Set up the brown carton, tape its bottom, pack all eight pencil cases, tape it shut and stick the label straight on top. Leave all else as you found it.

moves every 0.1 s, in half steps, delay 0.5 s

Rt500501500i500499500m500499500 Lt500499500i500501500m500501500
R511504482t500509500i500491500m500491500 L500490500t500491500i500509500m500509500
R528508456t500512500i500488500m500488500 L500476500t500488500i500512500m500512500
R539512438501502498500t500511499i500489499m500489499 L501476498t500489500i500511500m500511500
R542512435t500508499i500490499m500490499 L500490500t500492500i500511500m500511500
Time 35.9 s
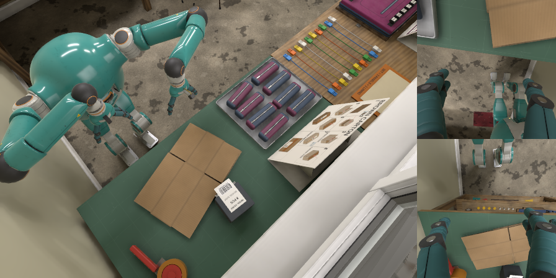C568 R402721351499600499569501572126t500425646i512574647m488574647e351675299 L465744392499600500431500428126t500575645i512426647m488426647e483697464

R542512435501500496500t500506500i500489500m500489500 Lt500494500i500511500m500511500
R540512436501502496500t500506500i500488500m500488500e498518491 Lt500494500i500511500m500511500
R537512439501502496500t500506500i500488500m500488500e498514493 Lt500494500i500511500m500511500
R536512441501502496500t500507500i500488500m500488500e498514493 Lt500493500i500511500m500511500
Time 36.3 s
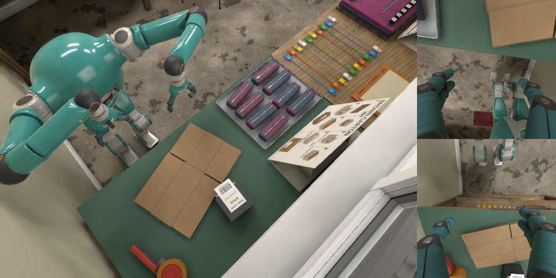C568 R406722345499600500569501572111t500435646i512563647m488563647e351677298 L465740392500600500431500428111t500565646i512436647m488436647e483697464

R536512441502502494500t500508500i500495500m500495500e502514494 Lt500492500i500511500m500511500
R534512443502502494500t500509500i500495500m500495500e502516494 Lt500492500i500511500m500511500
R533514445502504494500t500509500i500496500m500496500e503512497 Lt500491500i500512500m500512500
R533514447503504495500t500509500i500496500m500496500e507512498 Lt500491500i500511500m500511500
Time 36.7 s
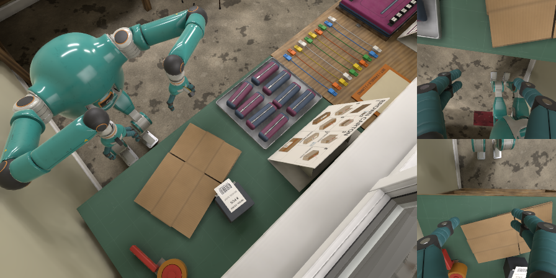C568 R415725331501600501570498571089t500444646i512550647m488550647e351682295 L465740392499600500431500428090t500557646i512449647m488449647e483696464

R530512448503502495500t500502500i500496500m500496500 Lt500491500i500505500m500505500
R528512449502502492500t500512499i500487499m500487499 Lt500489500i500504500m500504500
R528512449502504492500t500504500i500497500m500497500 Lt500488500
R525510451504506493500t500501500i500503500m500503500 Lt500496499i500506499m500506499
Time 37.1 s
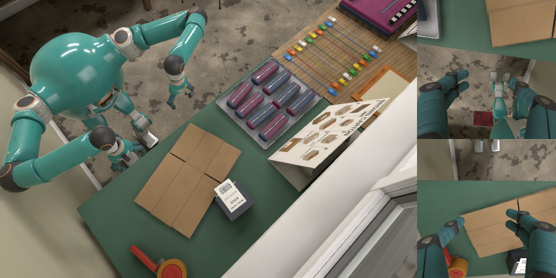C568 R423727318505600503571494570071t500453646i512541647m488541647e351685294 L465740392499600500431500428068t500548646i512462647m488462647e483696464

R525512453504504493500 Lt500488496i500512497m500512497
R524512455504504493500i500504500m500504500 Lt500498500i500500499m500500499
R522512456504504493500 Li500496501m500496501
R520514456504504491500
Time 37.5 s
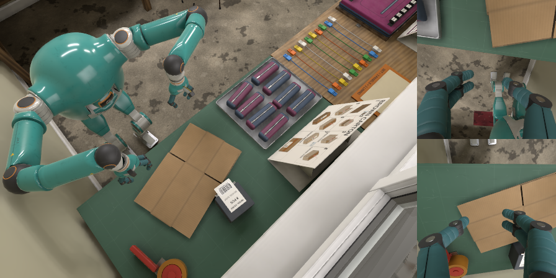C568 R429730307509599506572489568053t500463645i512533646m488533646e352688293 L465740392499600500431500428048t500536646i512470647m488470647e483696464

R519512458504506491500 Lt500501500
R519512460506506491500
R518512461506504491500
R517512461506504491500e504508501
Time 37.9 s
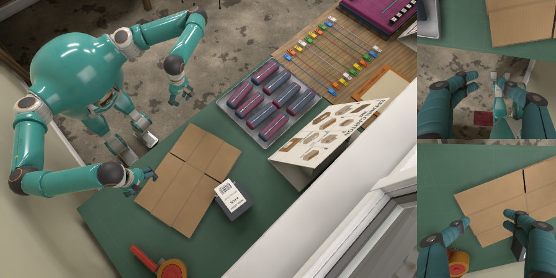C568 R435733297514599509574483565059t500461645i512538646m488538646e354692293 L465740392499600500431500428034t500527645i512476645m488476645e483696464

R516514463506506491500
R514512464506506491500
R517524444515510483500
R524538411527518468500
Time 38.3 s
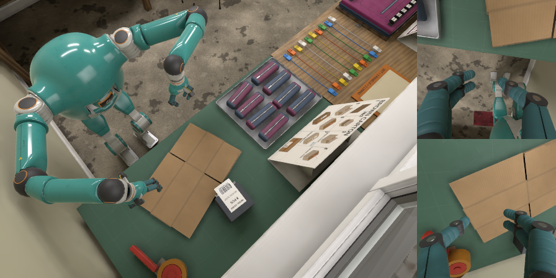C568 R439735288521597513575476562059t500461645i512538646m488538646e355696292 L465740392499600500431500428040t500529645i512472647m488472647e483696464

R519542414527518470500
R507522456512510485500
R504502493
hold
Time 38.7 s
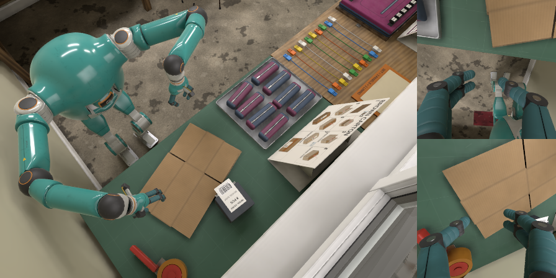C568 R443738280528594518575467557059t500461645i512538646m488538646e357698292 L465740393499600500431500428040t500529645i512472647m488472647e483696464

R500500500500500500500
hold
hold
hold
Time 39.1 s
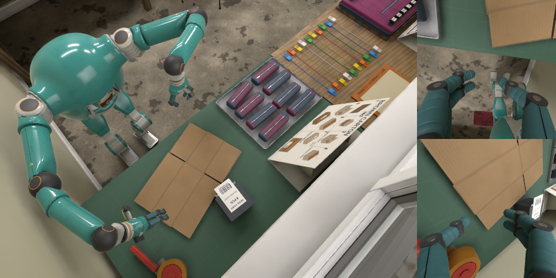C568 R447744266545585527573447543060t500461645i512538646m488538646e359707292 L465740392499600500431500428040t500529645i512472647m488472647e483696464

R498500499 B501501500
R496500499 B502503499
R494500498 B502504498
R494500500 B503505498
R491500502500498500500 B504506498
R490502499 B504507497
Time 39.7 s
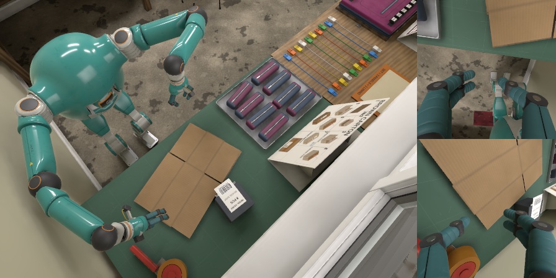C568 R447744267545585527573447543060t500461645i512538646m488538646e359707292 L465740393499600500431500428040t500529645i512472647m488472647e483696464

R488502499 B505509497
R486498498500498500500 B506510496
R486498498 B506510496
R486500498500498500500 B507511496
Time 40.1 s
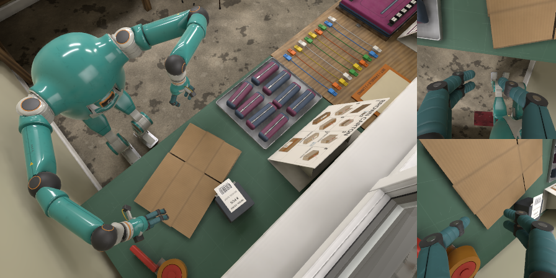C568 R446744266545585527573447543060t500461645i512538646m488538646e359707292 L466740392499600500431500428040t500529645i512472647m488472647e485696464

R484500500 B507512496
R484500500500498500500 B508513495
R482500499 B508513495
R480502499500498500500 B508514495
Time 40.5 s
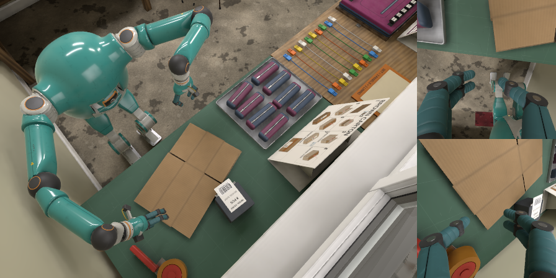C568 R446744267545585527573447543060t500461645i512538646m488538646e359707291 L470740393499600500430500429040t500529645i512472647m488472647e489696464

R480502497500496500500 B508514495
R482500499 B509514494
R482500499e478492496 B509514494
R480500497502498501500 B509514495
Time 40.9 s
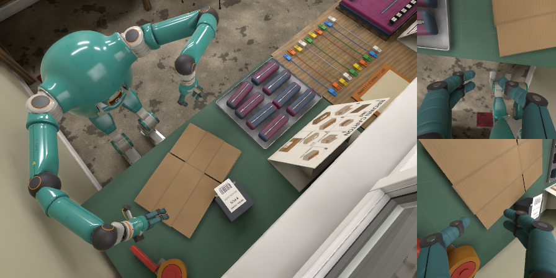C568 R447744267545585527573447543060t500461645i512538646m488538646e359707292 L475740392499600500429500429040t500529645i512472647m488472647e496696463

R480498499 B508514495
R482500499500498500500 B508514495
R482500499 B508513495
R482500499500498500500 B508513495
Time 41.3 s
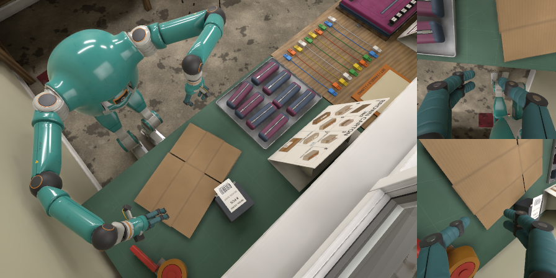C568 R447744267545585527573447544060t500461645i512538646m488538646e359708292 L482740392499600500428500431040t500529645i512472647m488472647e503696463

R482500497 B508512495
R485500500500496500500 B507511496
R486500498 B506510496
R486500498 B506510496
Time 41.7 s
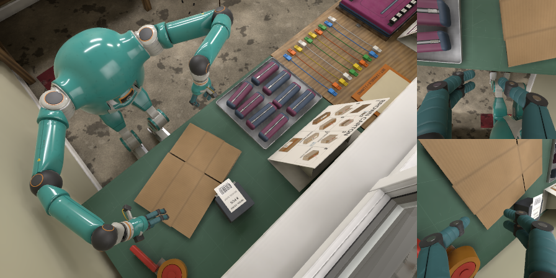C568 R447744267545585527573447543060t500461645i512538646m488538646e360707293 L487740392499600500427500432040t500529645i512472647m488472647e511696462

R488500499 B505509497
R490502499500498500500 B504508497
R490500499 B504506497
R492500500 B504505498
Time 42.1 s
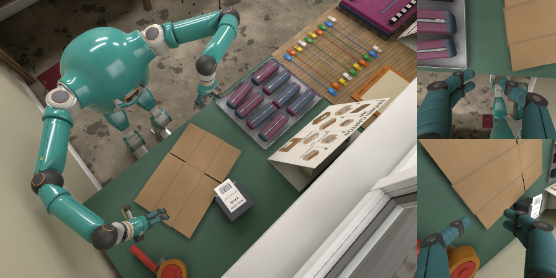C568 R447744267545585527573447544060t500461645i512538646m488538646e361707294 L494740391499600500426500433040t500529645i512472647m488472647e517696461

R496500499 B503504499
R498500499 B501503499
hold
hold
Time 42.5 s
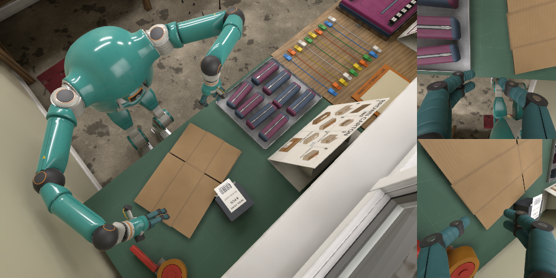C568 R447744267545585527573447544060t500461645i512538646m488538646e361707295 L497740391499600500425500434040t500529645i512472647m488472647e522696461

R498500499
hold
hold
hold
